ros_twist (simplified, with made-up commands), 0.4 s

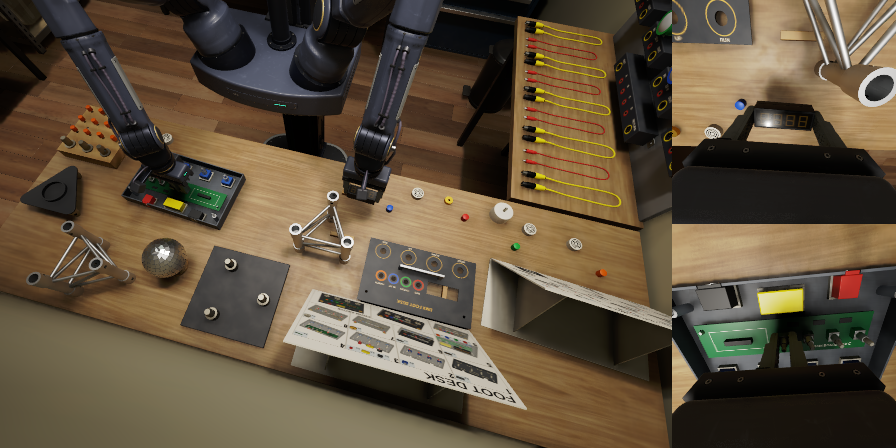R 461 -159 32, -1 0 -100, -5 -100 0, 13. L 367 354 90, 0 0 -100, -5 -100 0, 79. Base. Camera 806 369 858, -39 -7 -92, -26 97 3

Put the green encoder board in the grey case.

right_twist: {linear: {x: -0.001, y: 0.001, z: -0.007}, angular: {x: 0.00, y: 0.00, z: 0.00}}
right_gripper: {position: 0.000}
left_twist: {linear: {x: 0.000, y: 0.000, z: 0.000}, angular: {x: 0.00, y: 0.00, z: 0.00}}
left_gripper: {position: 0.070}
cmd_vel: {linear: {x: 0.000, y: 0.000}, angular: {z: 0.000}}
